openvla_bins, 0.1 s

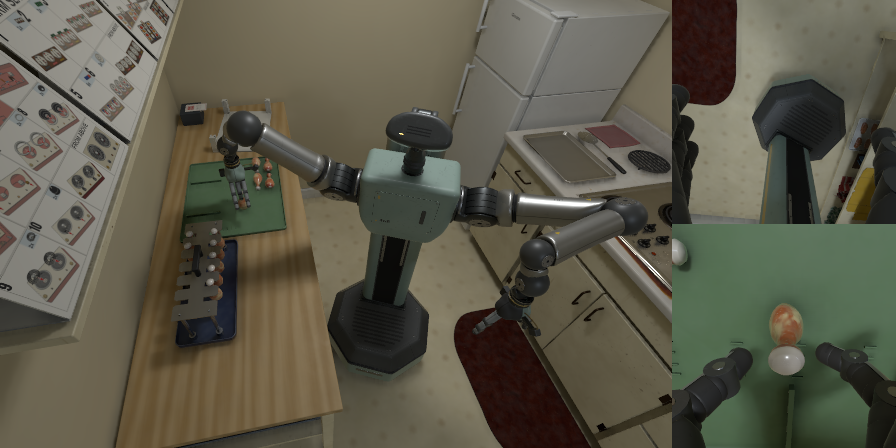R -403 -135 1479, 0 67 75, 29 71 -64, 46, tips 0 -33 145, 23 103 129, 0 31 147, -23 102 129. L 491 302 1055, -1 67 74, -97 18 -18, 126, tips 0 76 145, 23 -74 147, 0 -74 147, -23 -74 147. Base. Camera 1106, 1 -68 -74

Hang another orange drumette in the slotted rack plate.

128 127 127 126 132 132 94 128 128 128 128 128 128 128 128 128 128 128 128 128 128 128 128 128 128 255 128 128 128 128 128 128 128 128 128 128 128 128 128 128 128
